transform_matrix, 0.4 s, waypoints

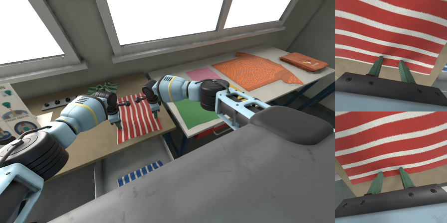R 595 -149 814, 0 0 -100, 100 -9 1, 44. L 609 74 814, 0 3 -100, -100 9 0, 44. Base. Head -25 50. Camera 140 -32 1386, 58 -27 -77, -42 -91 0
right matrix: 0.086 0.996 0.005 0.595 0.996 -0.086 -0.004 -0.149 -0.004 0.005 -1.000 0.814; gripper: 0.044
left matrix: -0.092 -0.996 -0.002 0.609 -0.995 0.092 0.033 0.074 -0.032 0.005 -0.999 0.814; gripper: 0.044
base: 0.000 0.000 0.000
head: -0.435 0.874

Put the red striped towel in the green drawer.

right matrix: 0.086 0.996 0.006 0.595 0.996 -0.086 -0.004 -0.149 -0.004 0.006 -1.000 0.814; gripper: 0.034
left matrix: -0.083 -0.997 0.002 0.609 -0.996 0.083 0.041 0.074 -0.041 0.002 -0.999 0.812; gripper: 0.037
head: -0.433 0.875
